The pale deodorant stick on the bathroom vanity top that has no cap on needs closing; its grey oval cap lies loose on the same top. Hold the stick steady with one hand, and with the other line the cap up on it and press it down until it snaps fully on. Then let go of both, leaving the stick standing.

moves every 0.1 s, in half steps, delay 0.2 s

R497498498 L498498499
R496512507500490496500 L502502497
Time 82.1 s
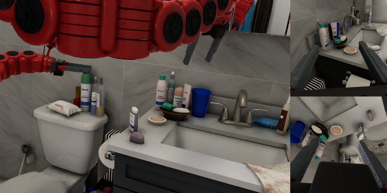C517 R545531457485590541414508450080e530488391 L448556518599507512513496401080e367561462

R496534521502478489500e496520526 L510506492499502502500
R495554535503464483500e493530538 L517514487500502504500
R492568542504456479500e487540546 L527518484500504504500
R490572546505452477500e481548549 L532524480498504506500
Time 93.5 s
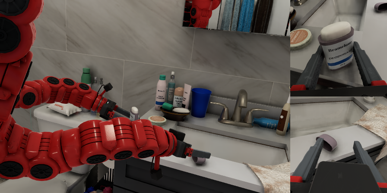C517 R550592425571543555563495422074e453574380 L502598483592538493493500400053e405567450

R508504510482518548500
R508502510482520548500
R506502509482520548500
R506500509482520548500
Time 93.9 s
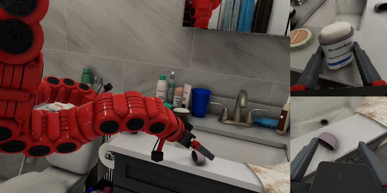C517 R551593427564562545557501418080e459568390 L502598483592537493493500400053e405567450

R506500509481518549500
R506498509482520548500e597440568
R508496510480518547500e593430573
R505498510480518547500e588420574
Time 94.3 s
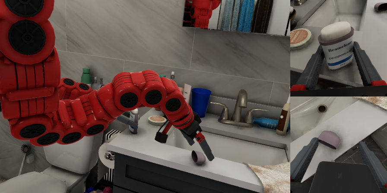C517 R553594429548582531546507411080e475558403 L502598483592538493493500400053e405567450

R504496512482518548500e588412567
R501496513482518548500e591410555
R503494514482518548500e596412535
R503492514483516546500e606416512 Le503500502
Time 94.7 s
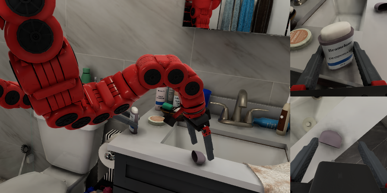C517 R554595430531593520536508407080e485550411 L502598483592538493493500400053e405567450

R505490515483516546500e619424488 Le502500504
R505490515482516543500
R504492512482516543500
R500498507482516543500
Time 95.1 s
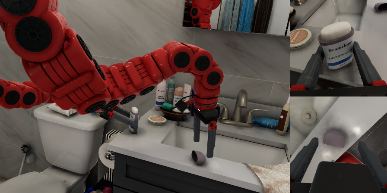C517 R555594434506600507525505403080e505534414 L502598483592537493493500400053e405567450

R494502501484516544500
R492500497488516537500 L498498499
R494494498496514526500
hold
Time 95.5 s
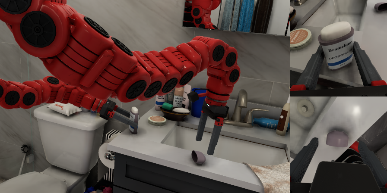C517 R556595435486599496517499402080e526525408 L502598483592538493493500400053e405567450

hold
hold
R497498501 L498498499
hold
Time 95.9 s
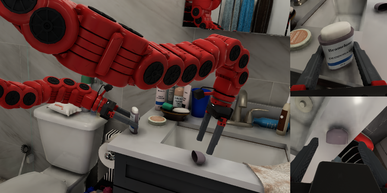C517 R555594435480598497513500401080e531522406 L502598483593537493493500400053e405567450

R496508500e507494497
R493522500500498500500e510490495
R488540500e515484491
R485550498500498500490e517484492 L496498500
R483554497e512494496
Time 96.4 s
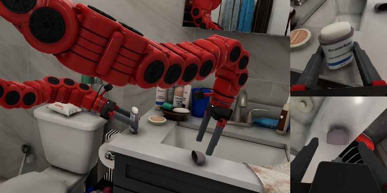C517 R555596436479598497514500401080e532521405 L502598483592537493493500400053e405567450

R484548495e506504499
R489532495e504506500
hold
L498498499
